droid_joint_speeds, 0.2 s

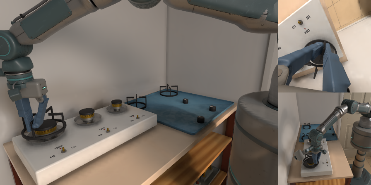R joints -51 67 49 -4 63 84, 517 573 135, 6 -3 -100, 52 85 0, 5. Torso joints 317. Base. Camera -96 563 387, 81 -51 -28, -54 -84 -3

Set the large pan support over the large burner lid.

[0.00, 0.10, -0.02, 0.00, -0.08, 0.01, 0.97, 0.000, 0.000, 0.000, 0.00]
